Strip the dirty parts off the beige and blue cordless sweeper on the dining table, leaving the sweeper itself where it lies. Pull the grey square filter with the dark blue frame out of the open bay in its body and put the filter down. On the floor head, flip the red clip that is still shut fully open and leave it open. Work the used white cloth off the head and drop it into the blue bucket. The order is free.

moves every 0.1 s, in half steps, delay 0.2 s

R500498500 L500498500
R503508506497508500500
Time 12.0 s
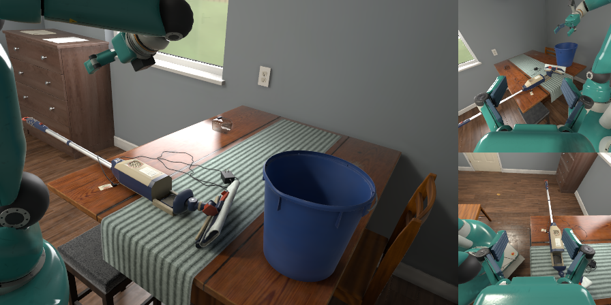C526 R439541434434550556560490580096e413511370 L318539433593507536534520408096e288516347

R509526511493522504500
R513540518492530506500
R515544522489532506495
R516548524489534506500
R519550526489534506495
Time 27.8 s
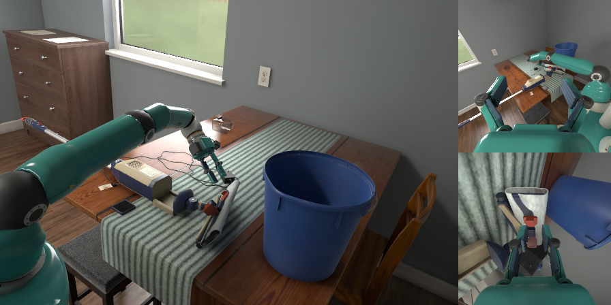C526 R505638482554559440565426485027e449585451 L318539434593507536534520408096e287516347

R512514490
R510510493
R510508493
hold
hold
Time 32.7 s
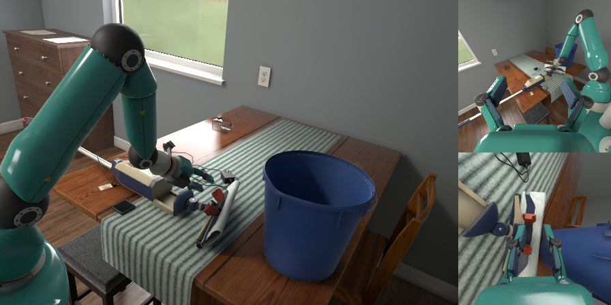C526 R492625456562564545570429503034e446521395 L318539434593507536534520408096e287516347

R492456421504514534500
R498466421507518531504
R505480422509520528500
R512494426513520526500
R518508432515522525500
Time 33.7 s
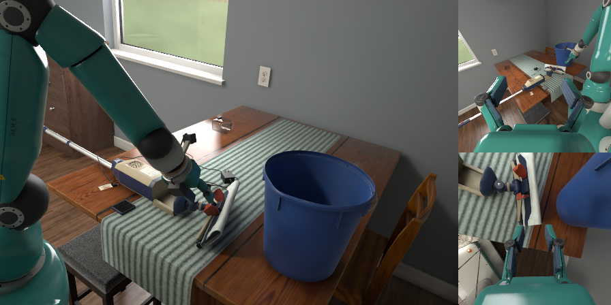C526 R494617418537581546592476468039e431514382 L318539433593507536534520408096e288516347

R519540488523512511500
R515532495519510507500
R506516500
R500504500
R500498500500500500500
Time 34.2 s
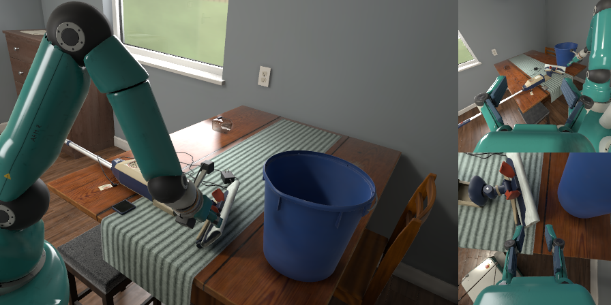C526 R500628414535574557589494454039e448520383 L318539433593507536534520408096e287516347

R500498500
R501500501
R507516510
R515532519500498500500
R518538525
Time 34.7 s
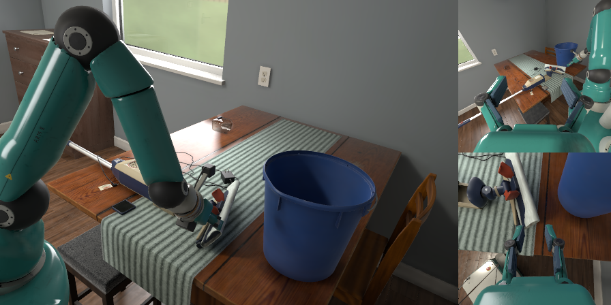C526 R500629415535574557589494454039e450521383 L318539433593507536534520408096e288516347

R518536525
R513524518499500501500
R507516510
R506512508
R505510510
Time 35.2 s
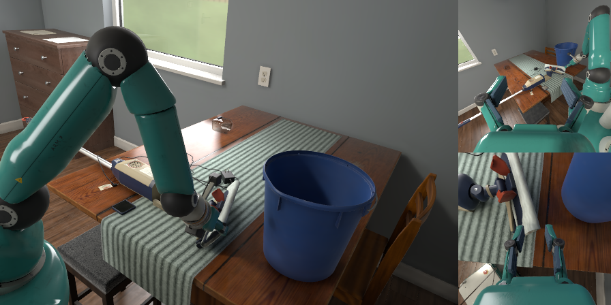C526 R504638421534575557589494455039e459527385 L318539434593507536534520408096e288516347

R503504506
hold
hold
R500498500501500499461
R500498500
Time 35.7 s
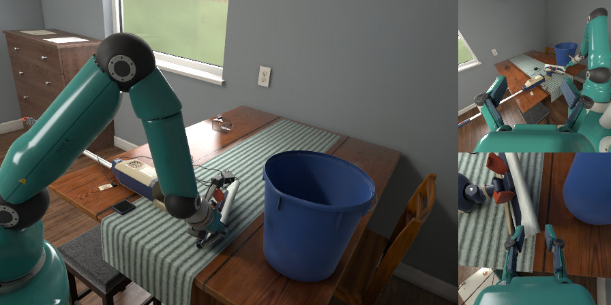C526 R505640422534575557589494455039e461529386 L318539433593507536534520408096e288516347

hold
hold
hold
hold
hold
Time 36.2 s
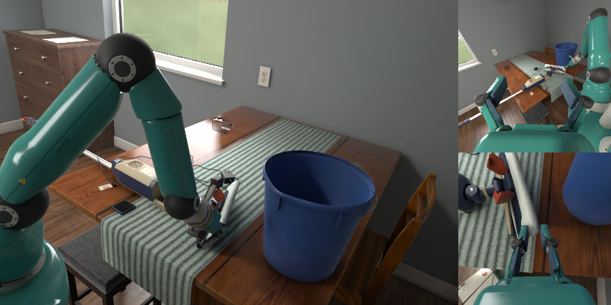C526 R505640422534574558589494455009e461529386 L318539433593507536534520408096e288516347

hold
hold
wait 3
R500500500
hold
hold
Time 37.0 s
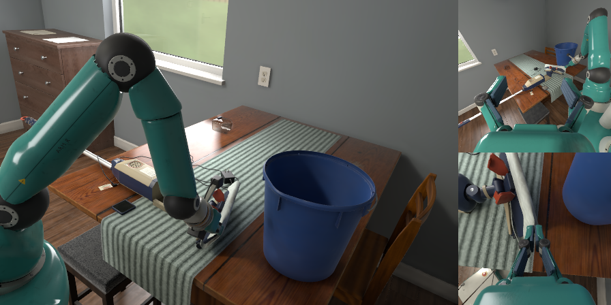C526 R505640422534574558589494455002e461529386 L318539433593507536534520408096e288516347

R504486507
R509472514
R510466518
R511466521
R515462528
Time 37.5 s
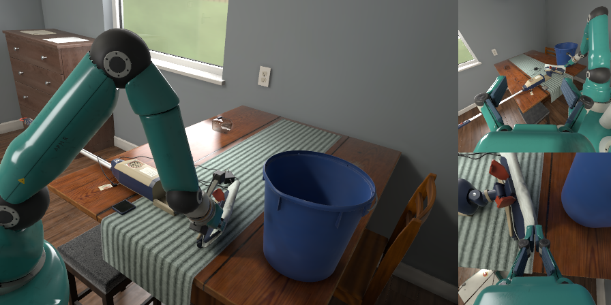C526 R507635425534574558589494455002e458526386 L318539434593507536534520408096e288516347

R519458535
R520458540
R522458543
R524460545
R523460546
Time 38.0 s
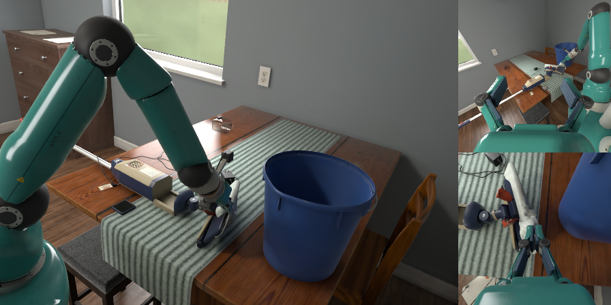C526 R512625434534574558589494455002e452523387 L318539434593507536534520408096e288516347

R524460553
R529460560
R529460563501500501500
R527458564
R526454566
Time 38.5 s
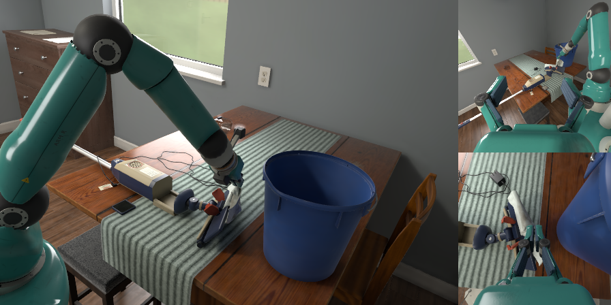C526 R519615450534575558589494455002e452523390 L318539434593507536534520408096e288516347

R526448566
R523444563
R519446559
R513456548
R509470534
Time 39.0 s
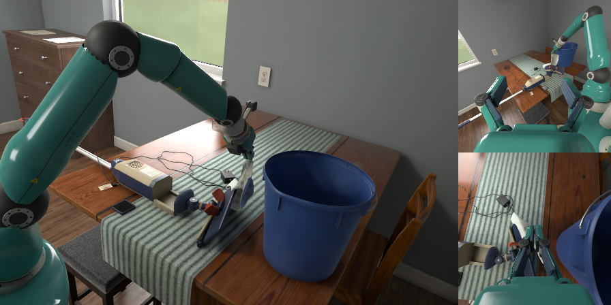C526 R525602468534574558589494455002e454526395 L318539434593507536534520408096e288516347

R506484517
hold
hold
hold
hold
